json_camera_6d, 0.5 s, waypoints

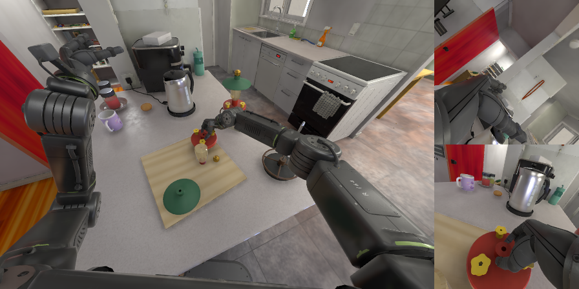R -63 -46 698, -40 72 57, -44 -69 57, 15, tips 13 20 104, 13 57 105, 5 37 54, -8 34 49, -18 34 44. L -264 -229 331, 43 -77 47, 90 38 -19, 81, tips 13 10 103, 18 -89 104, 3 -89 105, -11 -90 102, -24 -88 86. Base. Camera 1485, 0 -67 -74
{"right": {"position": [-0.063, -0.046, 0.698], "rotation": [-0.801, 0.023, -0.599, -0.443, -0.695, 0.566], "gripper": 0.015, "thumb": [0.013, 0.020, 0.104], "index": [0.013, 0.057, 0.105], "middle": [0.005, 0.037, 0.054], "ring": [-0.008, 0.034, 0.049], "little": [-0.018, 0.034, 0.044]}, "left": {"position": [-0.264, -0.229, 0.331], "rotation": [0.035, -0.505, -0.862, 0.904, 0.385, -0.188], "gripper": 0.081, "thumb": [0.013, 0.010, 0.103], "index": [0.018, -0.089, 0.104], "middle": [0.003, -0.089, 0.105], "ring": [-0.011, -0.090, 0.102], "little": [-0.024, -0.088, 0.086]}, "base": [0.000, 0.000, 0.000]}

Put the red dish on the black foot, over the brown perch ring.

{"right": {"position": [0.022, -0.081, 0.611], "rotation": [-0.872, -0.118, -0.474, -0.235, -0.748, 0.620], "gripper": 0.000, "thumb": [0.014, 0.034, 0.101], "index": [0.015, 0.042, 0.101], "middle": [0.005, 0.038, 0.052], "ring": [-0.008, 0.034, 0.048], "little": [-0.018, 0.036, 0.042]}, "left": {"position": [-0.263, -0.229, 0.331], "rotation": [0.036, -0.506, -0.862, 0.904, 0.385, -0.188], "gripper": 0.081, "thumb": [0.013, 0.010, 0.103], "index": [0.018, -0.089, 0.104], "middle": [0.003, -0.089, 0.105], "ring": [-0.011, -0.090, 0.102], "little": [-0.024, -0.088, 0.086]}, "base": [0.000, 0.000, 0.000]}
